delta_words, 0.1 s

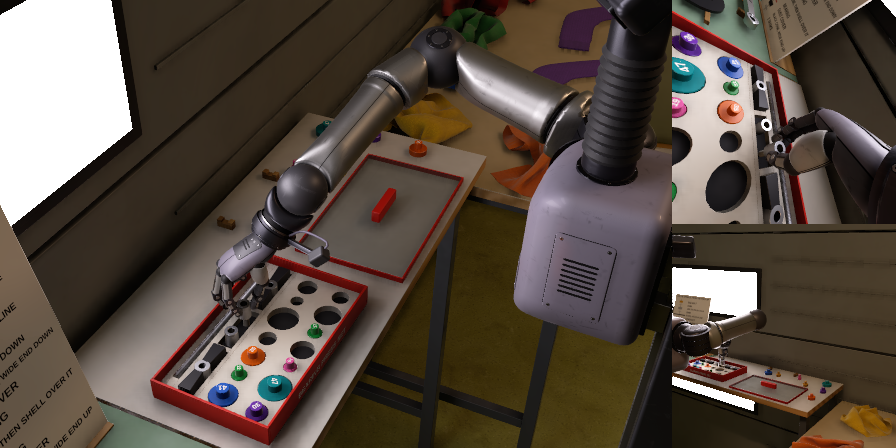R -131 863 918, 0 100 0, -95 0 -32, 12, tips 13 26 104, 20 50 105, 4 52 104, -9 36 47. Base. Camera 914, 0 61 79, 100 0 0

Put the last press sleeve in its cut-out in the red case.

R right 1 away 1 close 12t501507498i499497499m500495498r500500500 B500500500
